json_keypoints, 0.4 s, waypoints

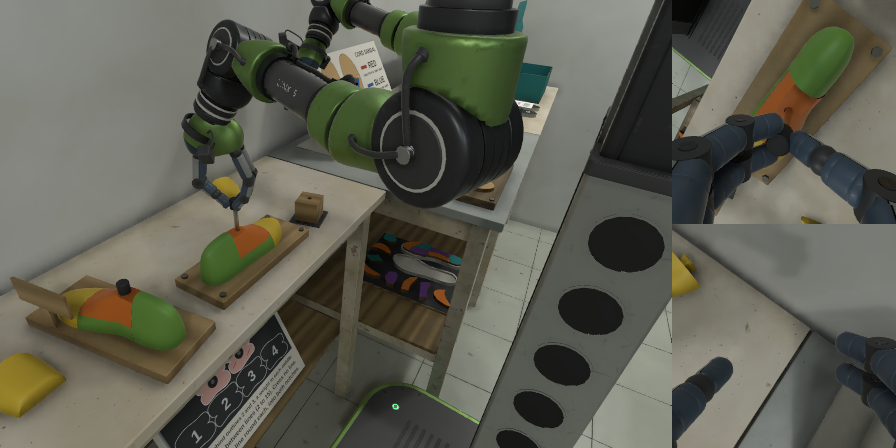R 619 -231 1022, 47 19 -86, 68 -71 21, 70, tips 0 -44 146, 12 43 147, -12 43 147. L 416 159 963, -12 -10 -99, 82 56 -16, 4, tips 0 11 144, 12 -9 146, -12 -10 146. Base. Camera -56 574 1312, 45 -71 -54, -83 -56 5
{"right": {"points": [563.2, -254.0, 1125.9, 589.1, -199.5, 1012.9, 649.9, -263.0, 1032.0], "thumb": [0.0, -44.3, 145.8], "index": [11.5, 42.8, 146.6], "middle": [-11.5, 42.8, 146.5]}, "left": {"points": [430.8, 171.3, 1081.5, 425.8, 165.8, 961.1, 406.5, 152.7, 964.9], "thumb": [0.0, 10.8, 143.7], "index": [11.5, -9.3, 145.8], "middle": [-11.5, -10.3, 146.0]}, "base": [0.0, 0.0, 0.000]}

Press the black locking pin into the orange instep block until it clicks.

{"right": {"points": [563.3, -254.1, 1125.9, 589.1, -199.5, 1012.8, 650.1, -263.2, 1031.9], "thumb": [0.0, -44.2, 145.9], "index": [11.5, 43.2, 146.6], "middle": [-11.5, 43.5, 146.5]}, "left": {"points": [430.8, 171.3, 1069.1, 424.2, 164.8, 949.1, 407.9, 153.7, 952.2], "thumb": [0.0, -15.9, 127.9], "index": [11.5, 13.5, 133.9], "middle": [-11.5, 13.6, 133.1]}, "base": [-0.1, -0.1, 0.000]}
